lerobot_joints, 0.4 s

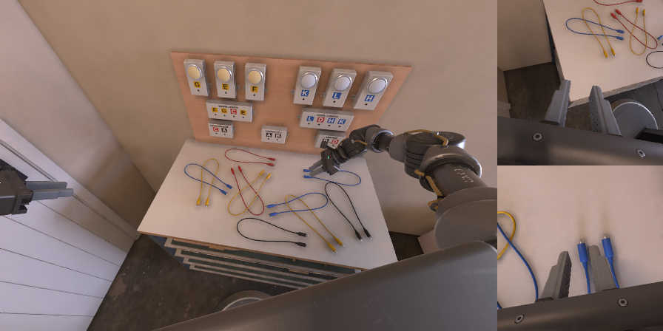R joints 66 46 -100 48 -41 36 31, 590 -429 55, 19 54 -82, 94 -34 0, 25. L joints 39 77 -25 118 -67 7 79, 488 391 337, 44 -50 -74, -75 -67 0, 25. Torso joints 875. Base. Head -13 50. Camera 125 -17 746, 63 -14 -77, -22 -98 0
{"right_j1.pos": 65.7, "right_j2.pos": 46.2, "right_j3.pos": -100.2, "right_j4.pos": 48.1, "right_j5.pos": -40.8, "right_j6.pos": 36.4, "right_j7.pos": 31.1, "right_grip.pos": 23, "left_j1.pos": 39.5, "left_j2.pos": 76.7, "left_j3.pos": -25.4, "left_j4.pos": 117.6, "left_j5.pos": -66.8, "left_j6.pos": 7.1, "left_j7.pos": 78.8, "left_grip.pos": 23, "t1.pos": 875.0, "forward.pos": 0.0, "left.pos": 0.0, "turn_left.pos": 0.0, "pan.pos": -12.8, "tilt.pos": 50.0}

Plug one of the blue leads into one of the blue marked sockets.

{"right_j1.pos": 62.4, "right_j2.pos": 41.1, "right_j3.pos": -101.6, "right_j4.pos": 39.2, "right_j5.pos": -37.8, "right_j6.pos": 40.1, "right_j7.pos": 30.0, "right_grip.pos": 23, "left_j1.pos": 39.4, "left_j2.pos": 76.8, "left_j3.pos": -25.4, "left_j4.pos": 117.7, "left_j5.pos": -66.7, "left_j6.pos": 7.1, "left_j7.pos": 78.8, "left_grip.pos": 23, "t1.pos": 875.0, "forward.pos": 0.0, "left.pos": 0.0, "turn_left.pos": 0.0, "pan.pos": -12.8, "tilt.pos": 50.0}
